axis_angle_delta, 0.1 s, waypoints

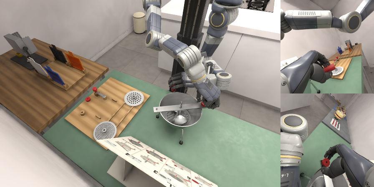R 444 325 173, 0 0 -100, -1 100 0, 33, tips 16 23 125, 24 70 126, 6 71 125, -10 40 61, -22 40 54. L 388 137 144, 23 -71 -66, -51 49 -70, 18, tips 16 -31 124, 21 -63 125, 4 -63 125, -12 -62 122, -28 -61 109. Base. Camera 916 357 710, -49 -43 -76, -60 80 -5

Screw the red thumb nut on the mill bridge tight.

right position: -0.1 0.0 0.0; rotation: 0.46 -0.29 0.84 0.3; gripper: 3.1; thumb: -0.1 0.3 0.0; index: -0.1 -0.3 0.0; middle: 0.0 -0.3 0.0; ring: 0.0 0.0 0.5; little: 0.0 -0.1 0.5
left position: 0.0 0.0 0.0; rotation: 0.24 -0.02 0.97 0.5; gripper: 0.3; thumb: -0.1 -1.1 -0.3; index: -0.1 0.7 -0.2; middle: 0.0 0.4 -0.2; ring: 0.0 0.3 -0.1; little: 0.1 0.2 0.0
base: 0.0 0.1 0.0
